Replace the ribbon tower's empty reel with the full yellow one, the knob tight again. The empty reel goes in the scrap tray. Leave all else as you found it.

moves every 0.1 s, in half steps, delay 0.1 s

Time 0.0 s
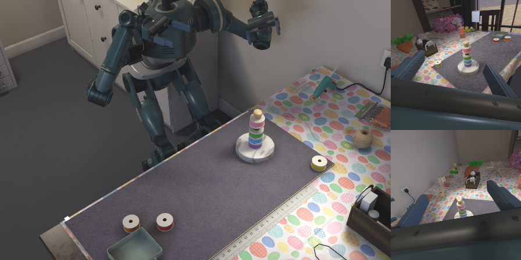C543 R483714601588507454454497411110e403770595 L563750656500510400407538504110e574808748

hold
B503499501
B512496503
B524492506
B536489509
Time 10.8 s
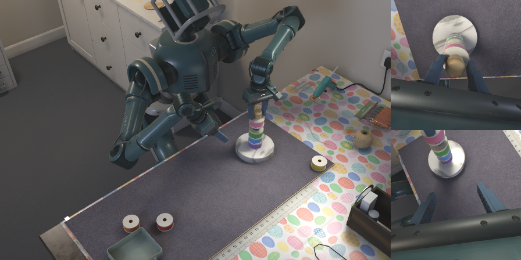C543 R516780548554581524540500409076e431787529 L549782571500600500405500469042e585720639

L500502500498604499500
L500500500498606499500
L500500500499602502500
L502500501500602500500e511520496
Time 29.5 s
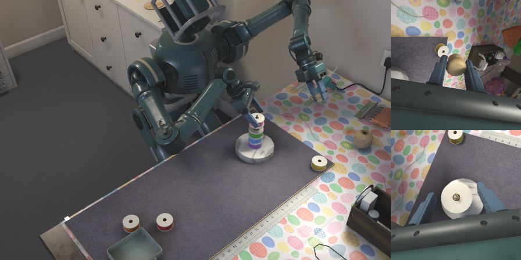C543 R552786571557580483472500404076e473771530 L608770579538579452546439436032e597723681

R500504500500508500500
R500498500500510500500
R498498499500510500500
hold
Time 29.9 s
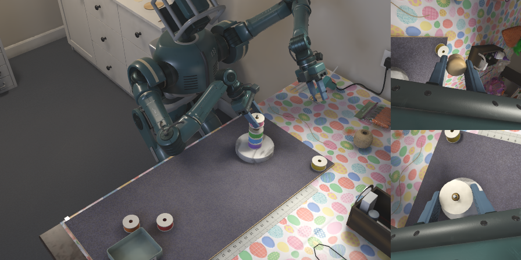C543 R552788571557580480467500405054e474772531 L608770579538579452546439436032e597723681

hold
R500482500
R500466500
R500462500
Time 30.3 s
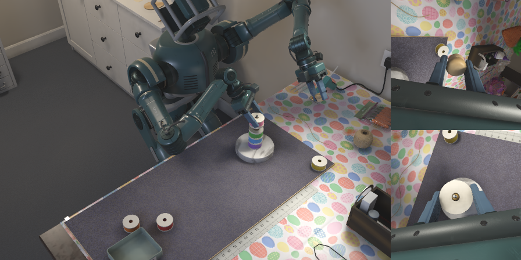C543 R552786571556580479465500406053e474771531 L608770579538579452546439436032e597723681

R500464500
R499478502
hold
hold
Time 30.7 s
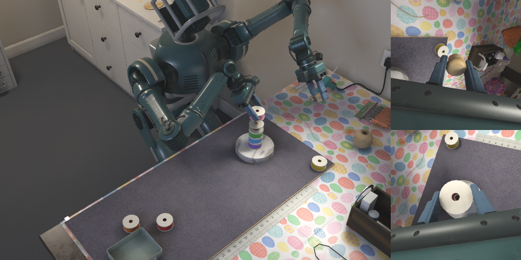C543 R552779571556580479465500406053e476766531 L608770579538579452546439436032e597723681

hold
R500488500
R501474498e500474497
R501462488500502500500e490452497
R500460474500504500500e484460495 Le502502501
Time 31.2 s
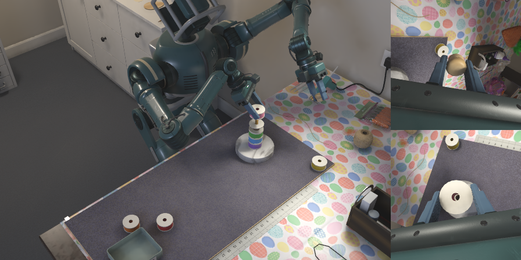C543 R552776571556580479465500406053e476764531 L608770579538579452546439436032e597722681

R498488450502506501500
R497524432500508500500
R500554419500510500500
R499566416500510500500
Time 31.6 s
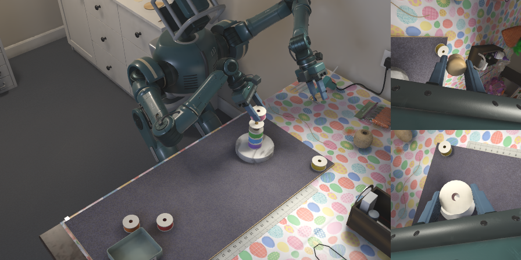C543 R552774561555580477461500408053e470761529 L608770579538579452546439436032e598723681

R499576420498510499500
R498582428498510499500
R498592438500510500500
R498596448500510500500
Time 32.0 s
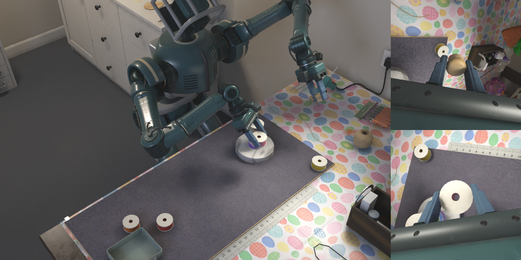C543 R551791543553580473454500411053e459772526 L608770579538579452546439436032e598723681

R498598460500510500500
R498596473500510500500
R498580486498508499500
R499560494500506500500
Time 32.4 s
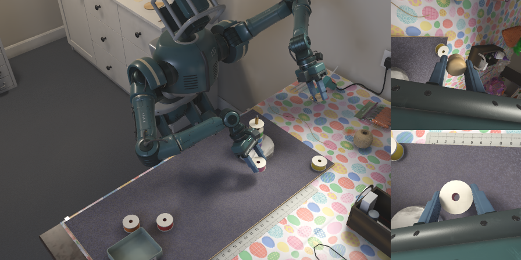C543 R551812534551580469448500415053e454782527 L608770579538579452546439436032e598723681

R500542497
R501526498
R500514500
hold
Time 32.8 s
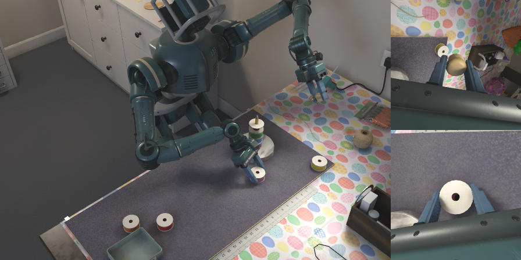C543 R551822533550580468445500416053e453787529 L608770579538579452546439436032e598723681

hold
R500500500500500500522
R500496500
R500486500
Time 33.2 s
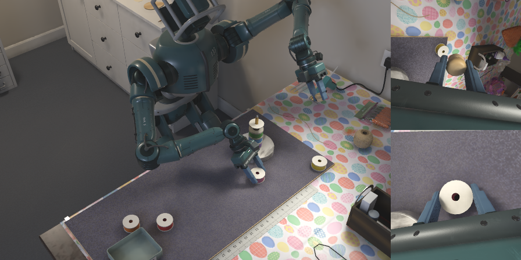C543 R551823533550580468445500416059e453787529 L608770579538579452546439436032e598723681

R502470501e502480494
R501444506500496500500
R500422510500490500500
R501406518498488499500
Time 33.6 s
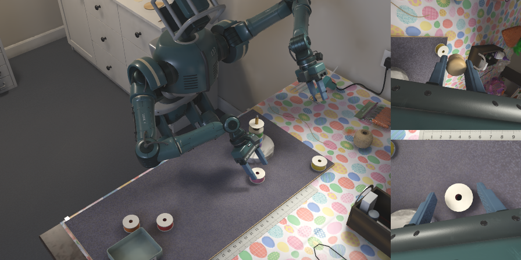C543 R551813534551580469447500415075e453783528 L608770579538579452546439436032e598722681

R502398530498486499500
R502398547501486498500
R502404560501486498500
R503414571498486499500
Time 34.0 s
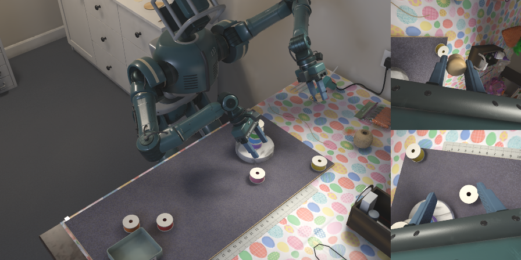C543 R551792542555579474456501410075e456774526 L608770579538579452546439436032e598722681

R503422581498486499500
R501434587500486500500
R501448587500486500500
R501476577500490500500
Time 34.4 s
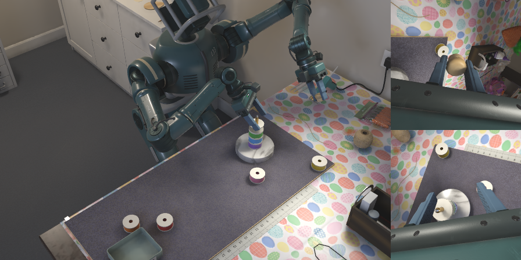C543 R552775560558579479466500406075e466764528 L608770579538579452546439436032e598722681

R502502560500492500500
R501518534501494498500
R502524514501494498500
R500518503
